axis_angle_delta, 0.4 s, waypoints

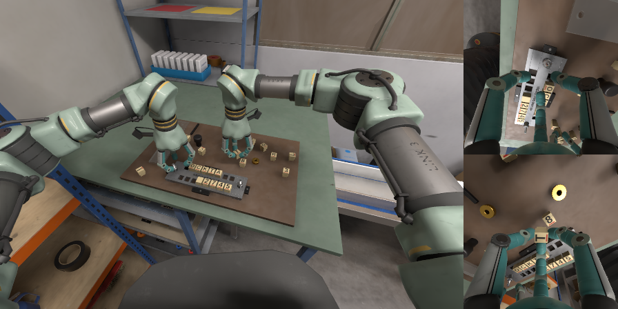R 559 -46 983, -1 -3 -100, -100 -7 1, 18, tips 0 -18 147, 17 11 147, -10 7 147. L 522 148 986, 2 2 -100, 90 43 3, 39, tips 0 27 147, 24 -14 147, -23 -14 147. Base. Head -3 45. Camera 109 -4 1426, 70 -4 -71, -6 -100 0

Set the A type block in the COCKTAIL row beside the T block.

right position: -5.8 12.6 0.0; rotation: -0.01 -0.02 -1.00 43.1; gripper: 0.4; thumb: 0.0 0.5 -0.2; index: -0.5 -0.4 -0.2; middle: 0.1 -0.1 0.0
left position: 1.4 11.7 0.0; rotation: -0.10 0.06 0.99 13.0; gripper: 3.9; thumb: 0.0 0.0 0.0; index: 0.0 0.0 0.0; middle: 0.0 0.0 0.0
base: 0.0 0.0 0.1
